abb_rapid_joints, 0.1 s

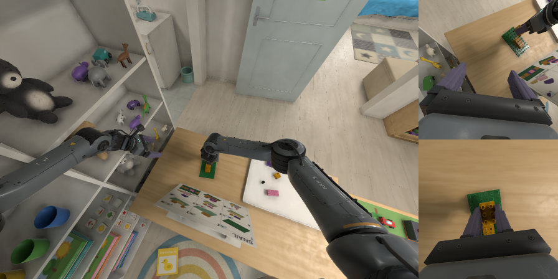R joints 63 17 -96 68 -61 -36 -21, 544 -113 72, 28 -12 -95, -39 -92 0, 30. L joints 90 37 -117 75 -33 25 -115, 613 173 235, 14 -54 -83, -96 -29 4, 94. Torso joints 632. Base. Camera 224 -17 888, 48 -13 -87, -26 -97 0
T_ROB_R: MoveAbsJ [62.6,16.6,-95.8,68.4,-60.7,-35.8,-20.9], vmax, fine, tool0;
T_ROB_R: g_MoveTo 30.5;
T_ROB_L: MoveAbsJ [89.6,37.4,-117.3,75.3,-33.4,25.1,-114.6], vmax, fine, tool0;
T_ROB_L: g_MoveTo 94.0;
Set_torso [632.1];
Set_base [0.0,0.0,0.0];

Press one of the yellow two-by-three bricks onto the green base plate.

T_ROB_R: MoveAbsJ [62.1,13.9,-96.2,62.4,-58.1,-34.6,-23.3], vmax, fine, tool0;
T_ROB_R: g_MoveTo 0.1;
